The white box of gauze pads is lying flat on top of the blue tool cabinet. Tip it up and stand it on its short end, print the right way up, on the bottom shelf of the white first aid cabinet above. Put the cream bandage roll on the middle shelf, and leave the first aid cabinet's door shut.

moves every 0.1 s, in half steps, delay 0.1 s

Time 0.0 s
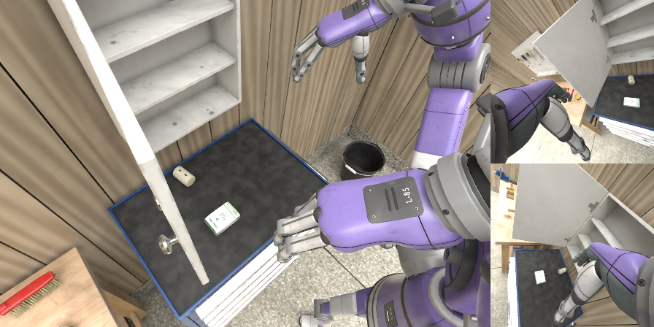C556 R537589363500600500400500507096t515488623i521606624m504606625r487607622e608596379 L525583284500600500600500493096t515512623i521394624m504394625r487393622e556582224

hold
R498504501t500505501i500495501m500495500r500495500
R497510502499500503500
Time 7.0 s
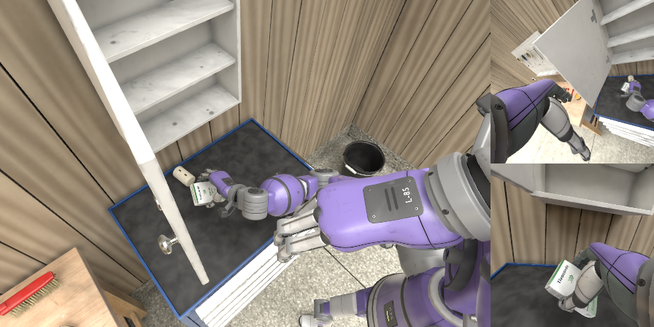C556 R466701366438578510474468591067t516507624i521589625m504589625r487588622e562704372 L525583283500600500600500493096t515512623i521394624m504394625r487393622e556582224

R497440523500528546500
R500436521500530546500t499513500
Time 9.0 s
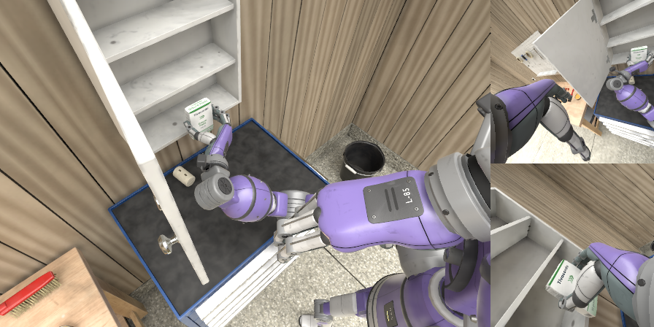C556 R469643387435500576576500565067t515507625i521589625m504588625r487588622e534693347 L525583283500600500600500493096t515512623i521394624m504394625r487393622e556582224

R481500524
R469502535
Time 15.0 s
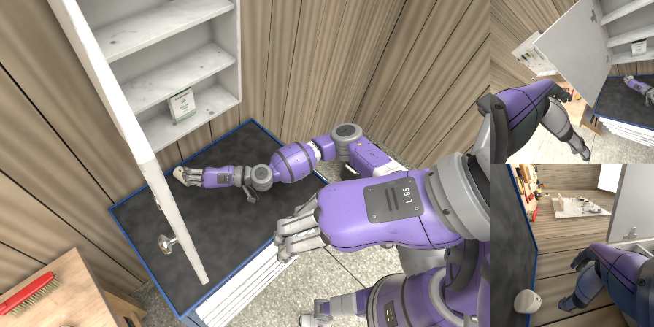C556 R458706381430547554429456446067t515505624i521588625m504588625r487589622e577678396 L525583283500600500600500493096t515512623i521394624m504394625r487393622e556582224

R487562514527476462500
R489556513524478466500
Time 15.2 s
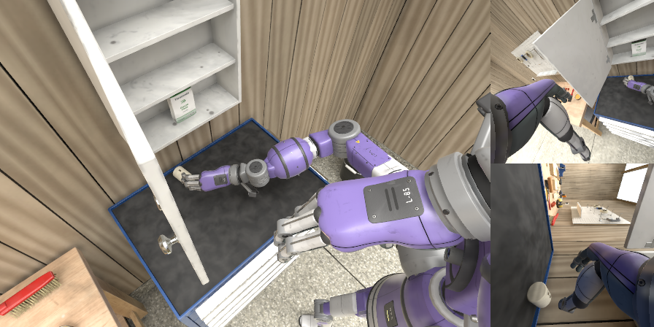C556 R457713383433551553429473435067t515505624i521588625m504588625r487589622e574675397 L525583284500600500600500493096t515512623i521394624m504394625r487393622e556582224

R492546511519482473500
R495530507514488483500
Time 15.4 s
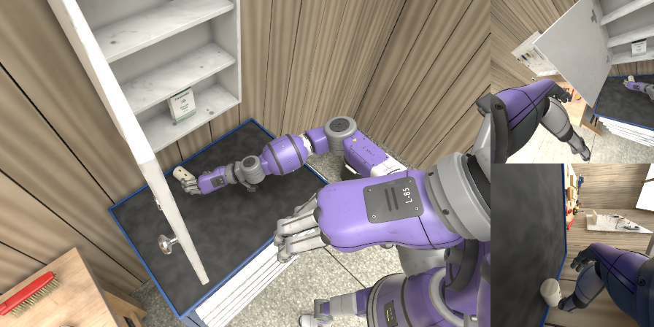C556 R455719384435554553432489427067t515505624i521588625m504588625r487589622e570671396 L525583284500600500600500493096t515512623i521394624m504394625r487393622e556582224

R497516504507492492500
R501508502
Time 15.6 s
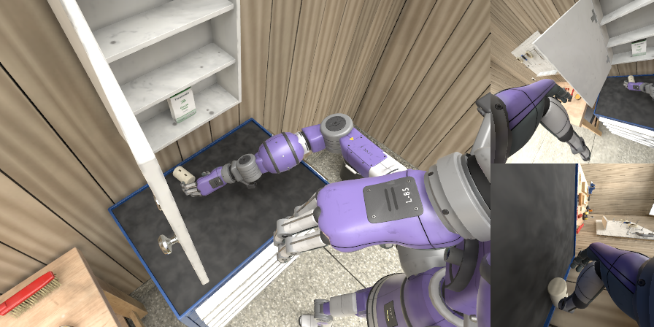C556 R455723385436556553436498424067t515505624i521588625m504588625r487589622e568668396 L525583284500600500600500493096t515512623i521394624m504394625r487393622e556582224

R501504502501500497500
hold
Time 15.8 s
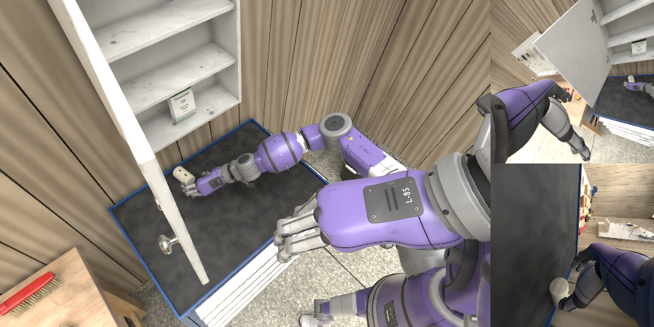C556 R455724385436556552437499422067t515505624i521588625m504588625r487589622e567668396 L525583283500600500600500493096t515512623i521394624m504394625r487393622e556582224

hold
R493506504t500503500i500497500m500497500r500498500
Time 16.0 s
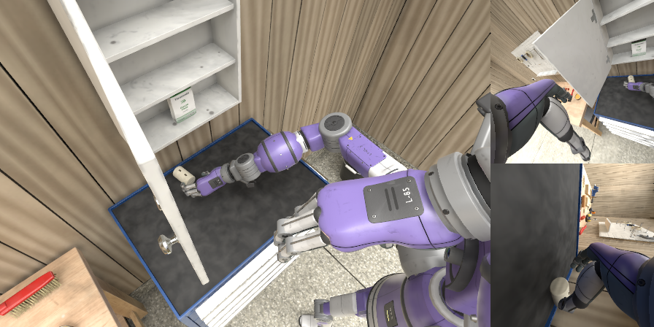C556 R455724385436556552437500423067t515505624i521588625m504588625r487589622e567667396 L525583284500600500600500493096t515512623i521394624m504394625r487393622e556582224

R483512511t500505500i500498500m500499500r500497500
R470522524t500509500i500496500m500498500r500497500
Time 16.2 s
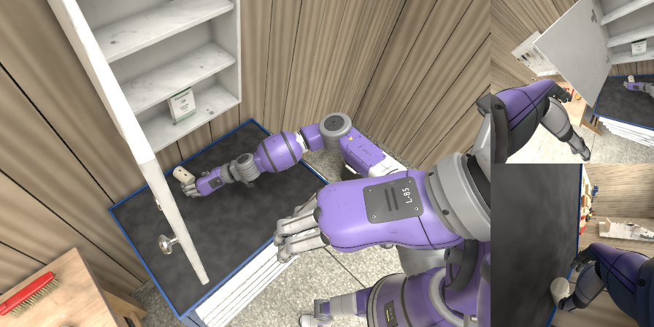C556 R454724386436556552437500423066t515506624i521587625m504587625r487589622e566667395 L525583283500600500600500493096t515512623i521394624m504394625r487393622e556582224

R458530532t500502500i500499500
R460530531t500498500
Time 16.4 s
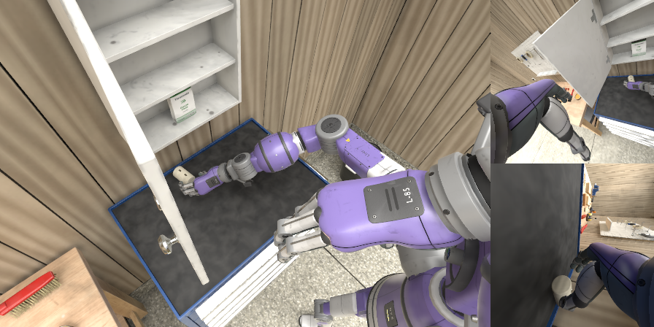C556 R451727388436556552437500423061t515510624i521585625m504586625r487586622e563668394 L526583283500600500600500493096t515512623i521394624m504394625r487393622e556582224

R470522524t500502500i500497500m500497500r500497500
R481516515t500505500i500495500m500495500r500495500
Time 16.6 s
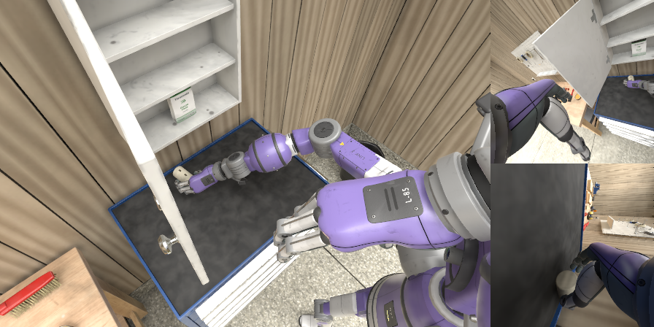C556 R446730392436556552437500423059t515511624i521585625m504585625r487586622e558669391 L525583284500600500600500493096t515512623i521394624m504394625r487393622e556582224

R490508508t500505500m500495500r500495500
Rt500504500i500495500m500495500r500495500
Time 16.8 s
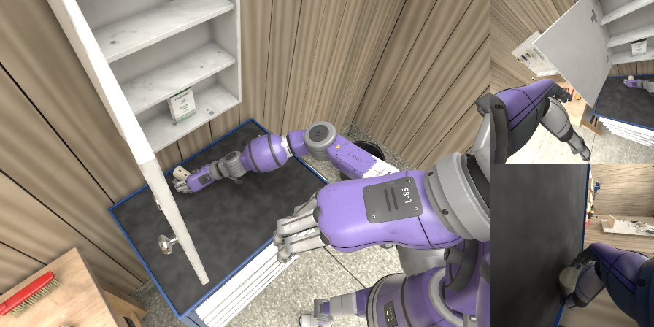C556 R444732394436556552437500423055t515513624i521582625m504583625r488583622e555670389 L525583283500600500600500493096t515512623i521394624m504394625r487393622e556582224

Rt500504500i500495500m500495500r500495500
R500500500i500495500m500495500r500495500
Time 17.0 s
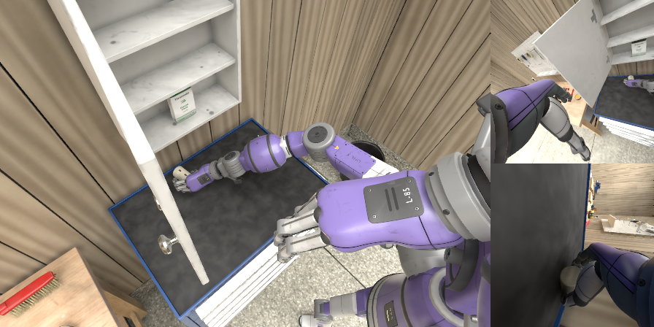C556 R444732394436556552437500423049t515515624i521579625m504580625r488580622e555670388 L525583283500600500600500493096t515512623i521394624m504394625r487393622e556582224

Rt500503500i500495500m500495500r500495500
Rt500503500i500495500m500495500r500495500
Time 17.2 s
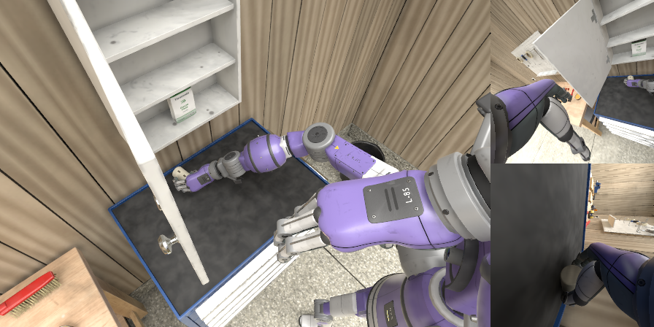C556 R444732394436556552437500423044t515517624i521576625m504577625r488577622e555670388 L525583283500600500600500493096t515512623i521394624m504394625r487393622e556582224

Rt500499500i500495500m500500499r500495500
Rt500504500i500499500m500499500r500495500
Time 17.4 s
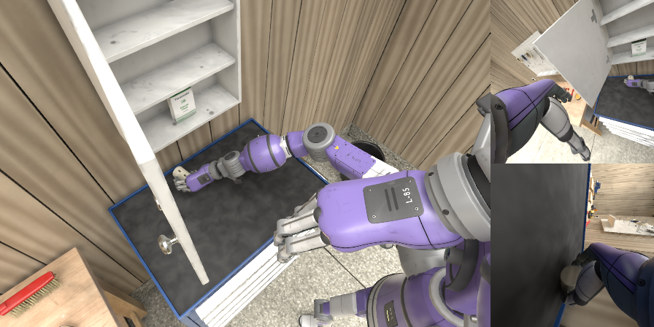C556 R444732394436556552437500423042t515517624i521574626m504575626r488574622e555670388 L525583283500600500600500493096t515512623i521394624m504394625r487393622e556582224

Rt501509499i500497499m500498499
Rt501515497i500495498m500496499
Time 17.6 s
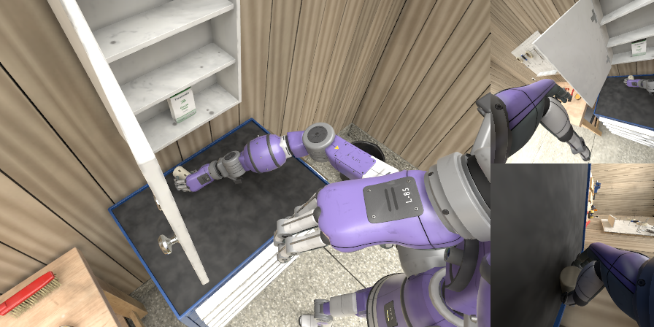C556 R444732394436556552437500423042t515516624i521572626m504575625r488571622e555670388 L525583283500600500600500493096t515512623i521394624m504394625r487393622e556582224

Rt501513498i500494499
Rt500513498i500492499m500494499r500499500
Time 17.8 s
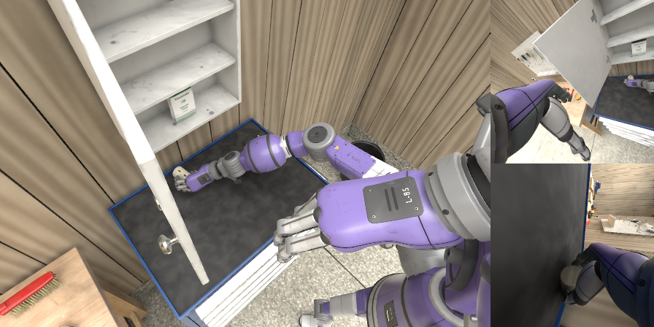C556 R444732394436556552437500423040t515519624i521573625m504575625r488569622e555670388 L525583283500600500600500493096t515512623i521394624m504394625r487393622e556582224

hold
Rr500499500
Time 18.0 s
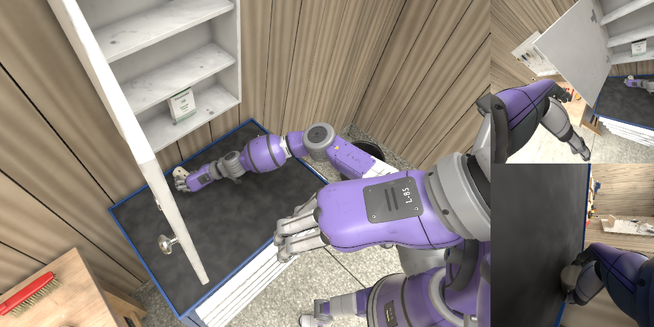C556 R444732394436556552437500423040t515519624i521573625m504575625r488569622e555670388 L525583284500600500600500493096t515512623i521394624m504394625r487393622e556582224

R500496500
R502492499
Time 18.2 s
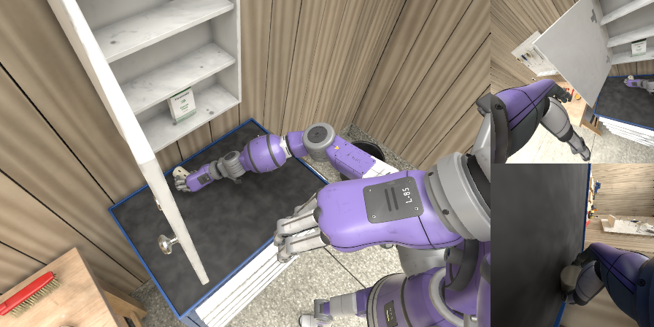C556 R444732394436556552437500423040t515519624i521573625m504574625r488568622e555670388 L525583283500600500600500493096t515512623i521394624m504394625r487393622e556582224

R509486491
R518480479
